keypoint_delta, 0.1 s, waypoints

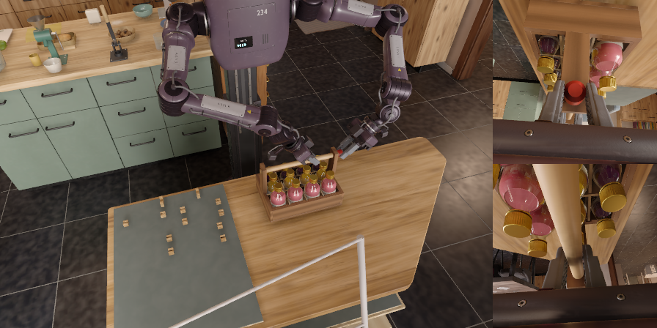R 201 896 896, 61 78 16, -26 0 97, 17. L 301 892 923, -67 71 -19, 27 0 -96, 25. Base. Camera 1070, -3 71 70, 100 5 0

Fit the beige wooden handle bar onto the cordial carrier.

R509501501497498518506498486 L491501497492498526505498478 B500501500
